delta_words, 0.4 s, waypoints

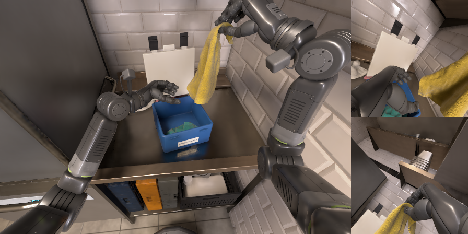R 117 114 430, -52 47 72, -28 -88 38, 1, tips 16 38 125, 21 55 127, 3 53 126, -13 48 122, -27 49 110. L 0 341 446, 93 34 10, 10 0 -99, 60, tips 15 -9 125, 21 -84 126, 4 -85 125, -12 -85 122, -27 -83 111. Base. Head -6 46. Camera 1476, 0 72 70, 100 0 0

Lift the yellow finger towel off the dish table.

R right 0 close 1t504538479i497473488m501488493r500498499l500500500 L right 34 down 9 away 6 close 8t500496500i500504500m500505500r500505500l499499498 E500500
